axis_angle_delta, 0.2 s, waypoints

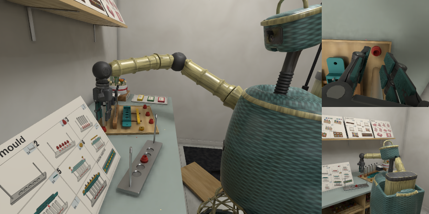R 800 59 99, 0 1 -100, 97 25 0, 32. Base. Camera 282 745 474, 28 -89 -35, -94 -33 8

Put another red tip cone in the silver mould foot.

position: 0.2 -0.1 -0.4; rotation: -0.15 -0.97 -0.19 0.4
base: 0.0 0.0 0.0
